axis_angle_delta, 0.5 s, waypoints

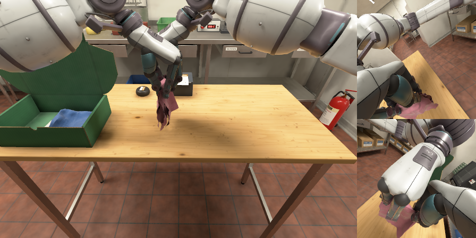R 793 50 175, 4 0 -100, 4 100 1, 0, tips 22 45 154, 31 62 155, 6 59 154. L 707 40 175, 3 0 -100, 0 100 0, 0, tips 19 -46 154, 30 -63 155, 4 -62 154. Base. Head 0 37. Camera 262 0 412, 80 0 -61, 0 -100 0

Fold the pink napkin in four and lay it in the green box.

right position: 0.1 5.1 0.0; rotation: 0.05 -0.74 -0.68 4.4; thumb: 0.3 3.5 -1.5; index: -0.3 -2.4 -1.1; middle: 0.1 -0.9 -0.5
left position: 0.2 5.3 -0.1; rotation: -0.02 -1.00 0.01 1.9; thumb: 0.7 -3.5 -1.6; index: -0.2 2.4 -1.1; middle: 0.2 1.0 -0.6
base: 0.0 0.0 0.0
